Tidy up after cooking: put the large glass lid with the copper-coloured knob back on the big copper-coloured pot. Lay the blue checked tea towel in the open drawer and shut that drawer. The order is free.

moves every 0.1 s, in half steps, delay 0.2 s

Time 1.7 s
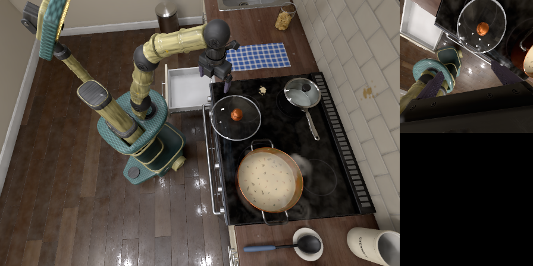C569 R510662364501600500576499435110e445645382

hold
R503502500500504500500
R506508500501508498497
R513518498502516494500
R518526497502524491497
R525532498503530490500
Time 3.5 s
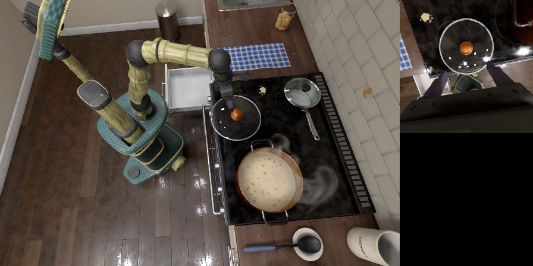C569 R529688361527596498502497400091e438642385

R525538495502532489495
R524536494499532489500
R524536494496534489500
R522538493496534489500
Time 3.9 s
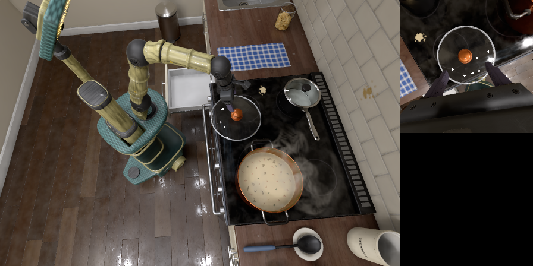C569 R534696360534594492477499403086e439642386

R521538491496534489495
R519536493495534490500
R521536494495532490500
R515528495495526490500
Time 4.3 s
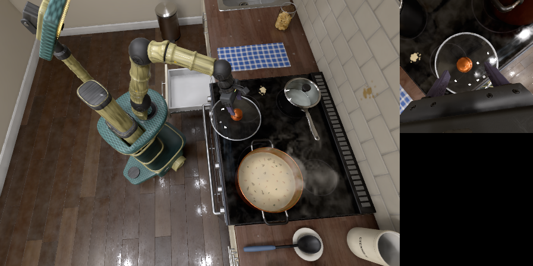C569 R539704358537591480453500412081e442643389

R510518495497518495500
R504510498498510499500
R503504500498504499500
hold
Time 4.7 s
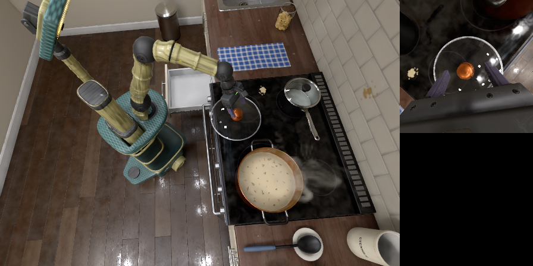C569 R541709358537589472441500420081e444644391

R498498499
hold
hold
R500510503
R500522506
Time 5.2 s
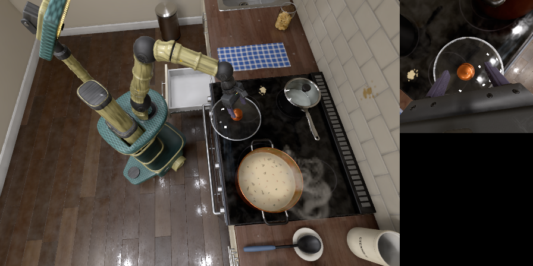C569 R542709358538588472440500420081e444644391

R501536508502500501500
R501546508
R501548508
R500544506
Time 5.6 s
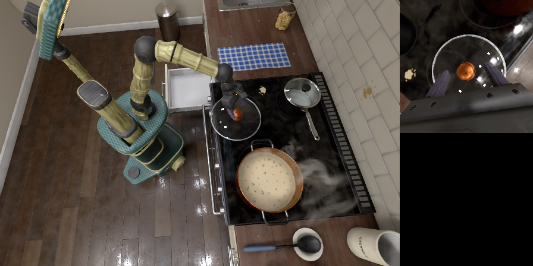C569 R542716359537589472440500420081e446645392

R499534502
R500526500
R500514500
hold
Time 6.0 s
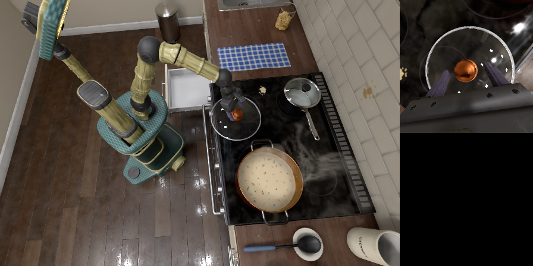C569 R542724360537589472440500420081e448646393

hold
R498498499500500500460
R500498500500500500460
R500500500500500500460
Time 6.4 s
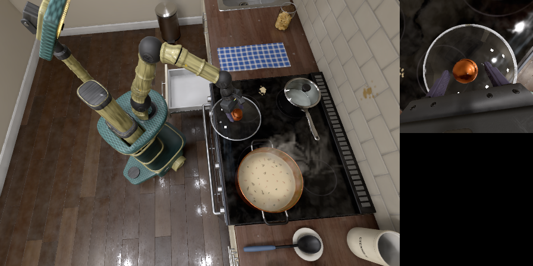C569 R542725360537589472440500420080e448646393

R500500500500500500460
R498500499500500500490
R498500499500500500490
R500500500500500500490
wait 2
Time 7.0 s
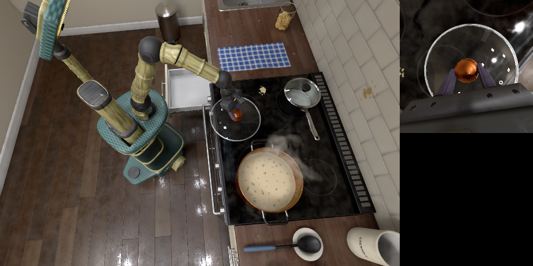C569 R542725360537589472440500420049e448646393

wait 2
R500498500
R500490500e498490496
R500480500e500480494
R501466498e498468499
R498456499e499460502
R497444500e494454500
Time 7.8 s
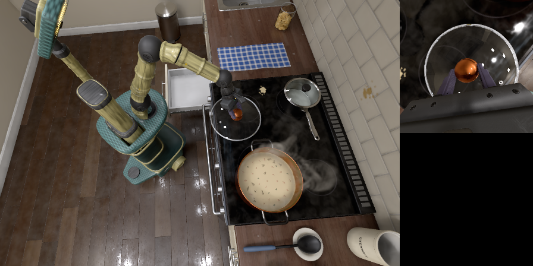C569 R542720360537589472440500420049e449642392

R497438500e493454499
R500442500e494456500
R500452500e497458500
R500456500e497458500
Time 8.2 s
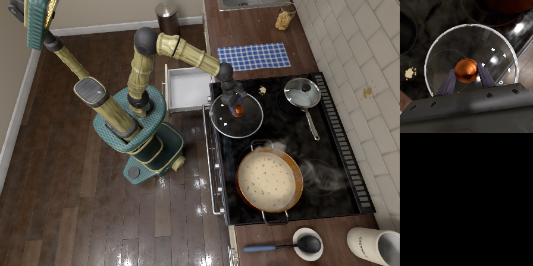C569 R542709360537589472440500420049e448633392

R497458500e498458499
R497456500e497458500
R498458499e499458502
R500456500e499458502
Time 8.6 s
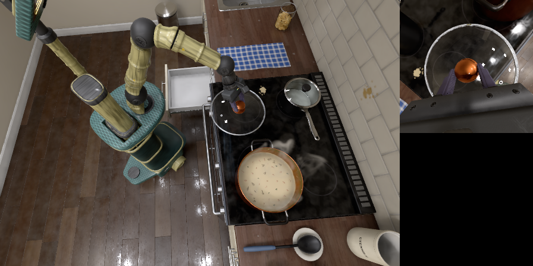C569 R542701360537589472440500420049e448624392

R499454502e497458500
R499454502e497458500
R498454499e497458500
R498456499e498458499
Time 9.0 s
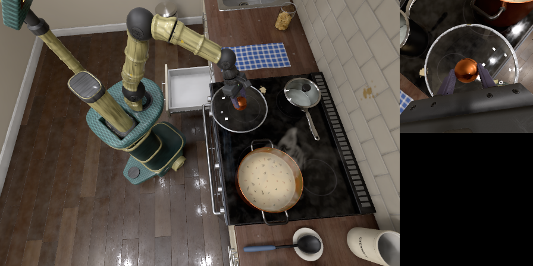C569 R542692360537589472440500420049e448615392

R499456502e497458500
R499456502e497458500
R498454499e497458500
R498454499e497458500
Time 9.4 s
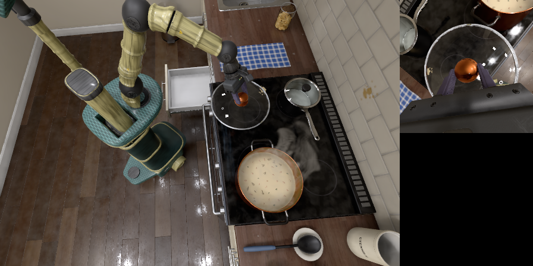C569 R542683360537589472440500420049e448606392

R497454500e497458500
R499456502e497458500
R500458500e499458502
R500460500e500458500
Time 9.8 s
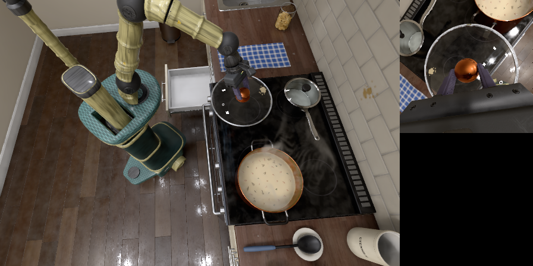C569 R542674360537589472440500420049e448597392

R497464500e502458501
R497474500e502468501
R499486502
hold
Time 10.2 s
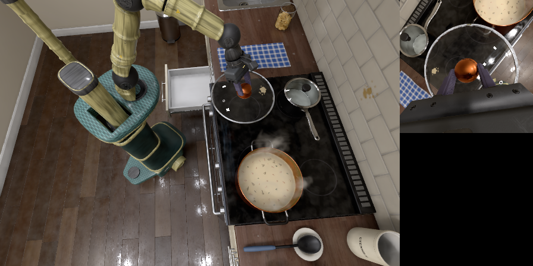C569 R542668360537589472440500420049e448589392

R498494499
hold
hold
hold
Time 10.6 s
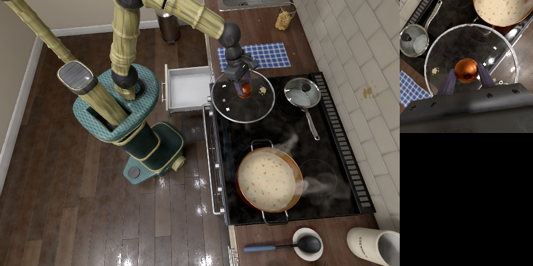C569 R542668360537589472440500420049e448589392

R502496491
R505500475
R512506452
R518510431
R524514417
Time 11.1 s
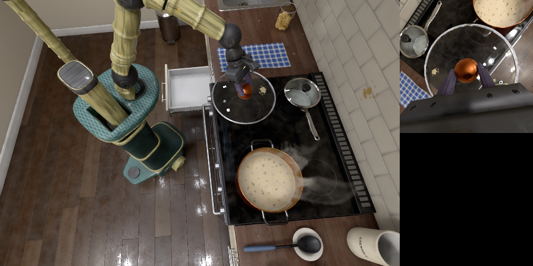C569 R543669354537589472440500420049e451590390

R528516413
R527516407
R527516404
R527516404
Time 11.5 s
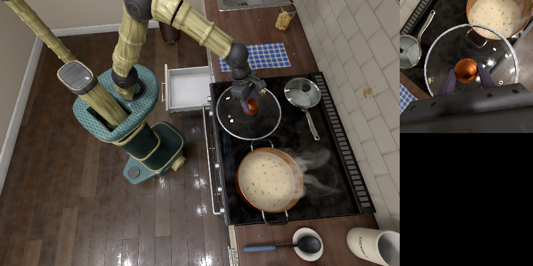C569 R549672338537589473441500420049e460595381

R526518406
R525518403
R527516404
R525516403
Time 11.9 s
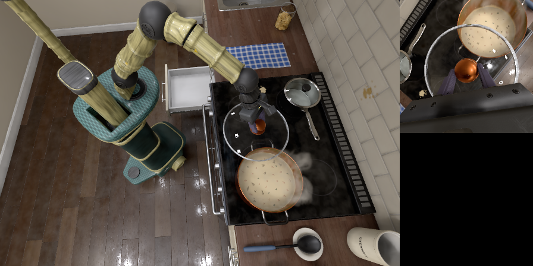C569 R555677317537589473441500420049e469603369

R527516404
R526516406
R526516409500500497500
R523514412
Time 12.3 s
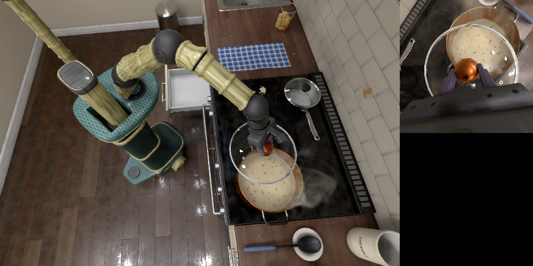C569 R561682296537589472440500420049e477616354

R521510423
R519506448
R510500469
R502494486
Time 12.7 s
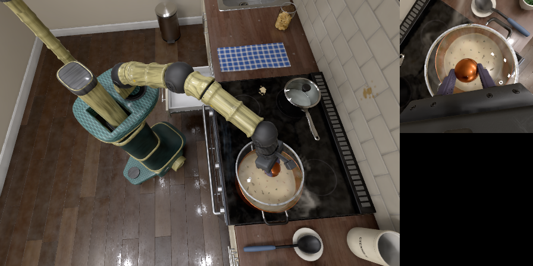C569 R566686279537589473440500420049e482633341

hold
hold
hold
hold
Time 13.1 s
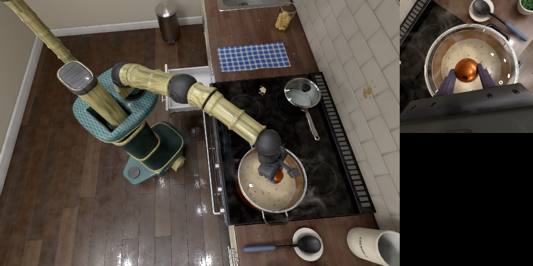C569 R567687276538588472440500420049e483636340

hold
R497492500
hold
R500494506
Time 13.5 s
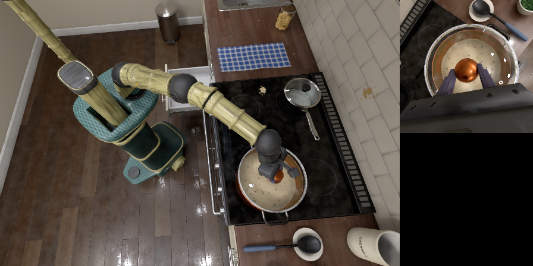C569 R566686275537588472440500420049e483636340

hold
R499494502
hold
R500500500
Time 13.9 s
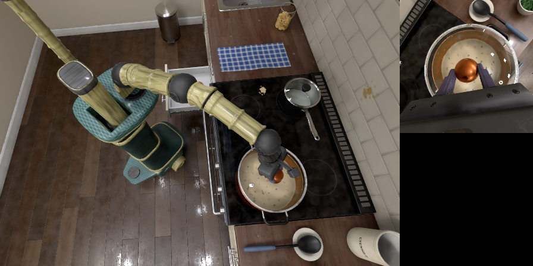C569 R567686276538588472440500420049e483635340

R500504497
R500506497
R500506497
R498506499
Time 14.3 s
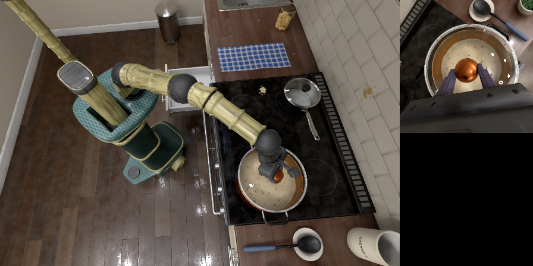C569 R567688275538588472440500420049e483636340

R498506499
R498506499
R496506499
R497506500
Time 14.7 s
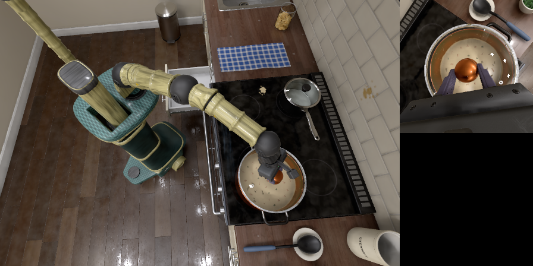C569 R568690276538588472440500420049e483637339

R499506502
R499506502
R497506497
R498506499
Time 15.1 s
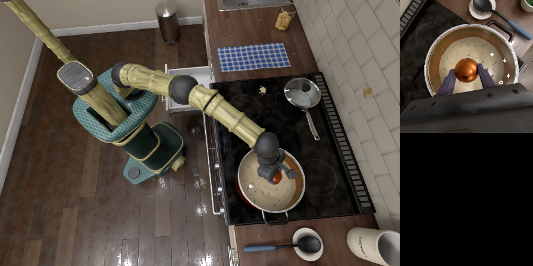C569 R568693275538588472440500420049e483637339

R499506502
R499506502
R497506500
R497510500
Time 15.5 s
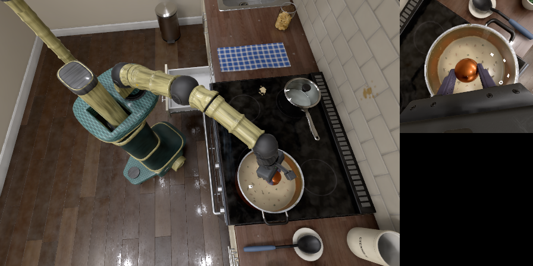C569 R568695275538588472440500420049e484638340

R498496499500500500500
R496496499
hold
R497496500
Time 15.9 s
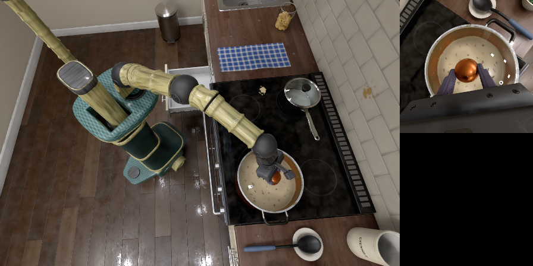C569 R568695275538588472440500420049e484637340

hold
hold
R497500500502500501531
hold
hold
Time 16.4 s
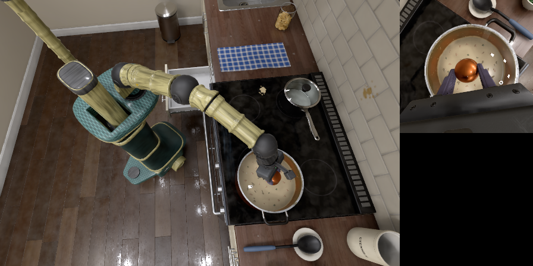C569 R568695275538588472440500420049e484638340

hold
R500500500
R498488499
R498472499
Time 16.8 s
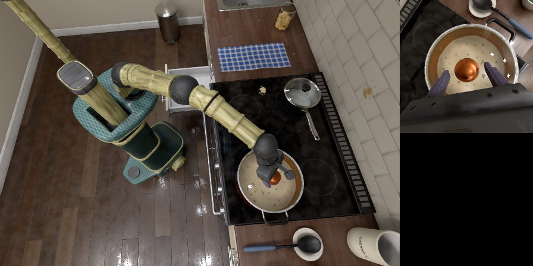C569 R567695275537589472440500420080e484638339

R496444507
R494420519501502498500
R497432553504506501500
R495470585506510505500
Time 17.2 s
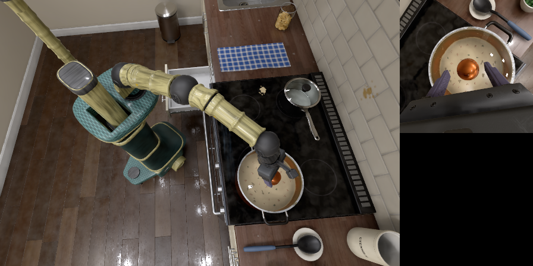C569 R567686276537589472440500420080e482634341

R495500604506514505500
R497512608506514505500
R497518608506514505500
R497520608506514505500
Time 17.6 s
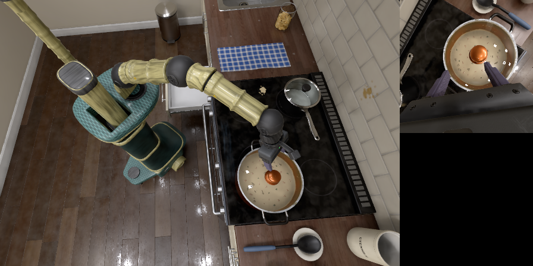C569 R566681295533590473434502425080e482621356

R497518611507512504500
R497516611507512504500
R497518608506512505500
R497520611508512507500
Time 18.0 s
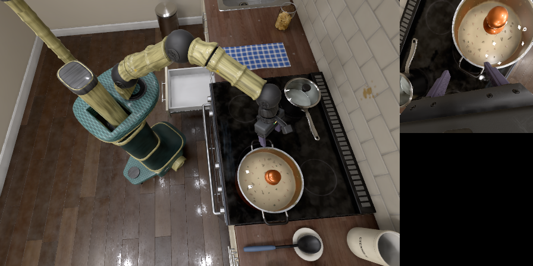C569 R566685319528593475427504432080e482614371

R497520611508514507500
R497516608506514505500
R495516607507512504500
R494518608507512504500
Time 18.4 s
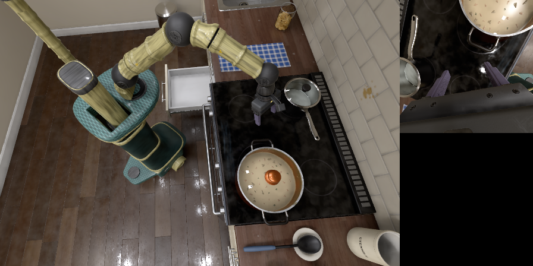C569 R565690343522595477420504440080e482613385

R498518609506512505500
R500520613506512505500
R500518611507512504500
R497518611507514504500
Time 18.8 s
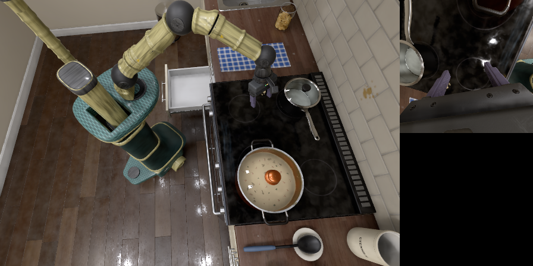C569 R565694369516597480414504449080e482614397

R495518610506514505500
R498520609506512505500
R498518607507512504500
R497518608507512504500
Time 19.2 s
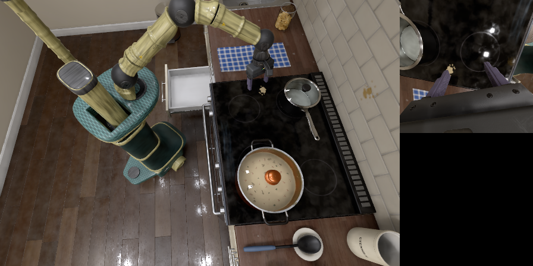C569 R564698391512598483410503457080e483617409

R498518607507514504500
R497520608506514505500
R495522607507512504500
R497528605507512504500
